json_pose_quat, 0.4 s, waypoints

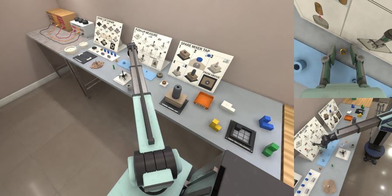R 774 -728 21, 22 -40 -89, -87 -50 1, 36. Camera 2 108 742, 39 -53 -75, -80 -60 0
{"arm": {"position": [0.774, -0.728, 0.021], "rotation": [0.121, 0.841, -0.486, 0.203], "gripper": 0.036}}

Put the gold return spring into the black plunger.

{"arm": {"position": [0.774, -0.728, 0.025], "gripper": 0.010}}
